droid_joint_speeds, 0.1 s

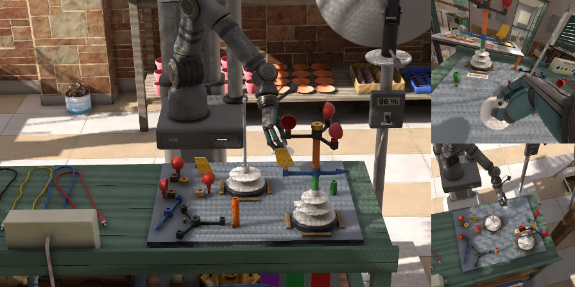R joints -25 13 25 120 -78 34 147, 430 299 960, 22 44 -87, 89 -45 0, 17, tips 13 23 104, 18 52 105, 3 53 105. Torso joints 531. Base. Camera 2282 200 1891, -89 -4 -45, -3 100 -3

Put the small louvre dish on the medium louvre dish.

[0.09, -0.33, 0.10, -0.44, 0.96, 0.55, -0.86, 0.97, 0.000, 0.000, 0.000, 0.000, 0.000, 0.000, 0.000, 0.000, 0.000, 0.000, 0.000, 0.000, 0.00]
